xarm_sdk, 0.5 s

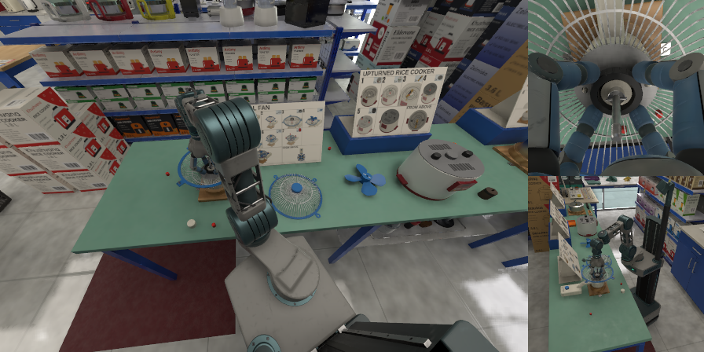R 546 91 1007, 0 0 -100, -96 -28 0, 52, tips 0 -36 157, 36 0 157, 0 36 157, -35 0 157. Base. Head -28 51. Camera 7 127 1550, 56 -30 -78, -47 -88 0
arm.set_servo_cartesian([546.4, 90.7, 1006.6, 179.9, 0.2, -73.9])
arm.set_gripper_position(278)
arm.move_thumb(0.0, -35.6, 157.1)
arm.move_index(36.1, 0.0, 157.3)
arm.move_middle(0.0, 35.9, 157.4)
arm.move_ring(-35.4, 0.0, 157.5)
base.move(0.0, 0.0, 0.0)
head.move(-28.1, 50.9)

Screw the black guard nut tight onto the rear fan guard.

arm.set_servo_cartesian([546.4, 90.0, 1009.8, 179.9, 0.2, -43.7])
arm.set_gripper_position(355)
arm.move_thumb(0.0, -43.4, 157.1)
arm.move_index(43.2, 0.0, 157.3)
arm.move_middle(0.0, 43.4, 157.4)
arm.move_ring(-43.5, 0.0, 157.5)
base.move(0.2, 0.0, 0.0)
head.move(-27.9, 50.9)
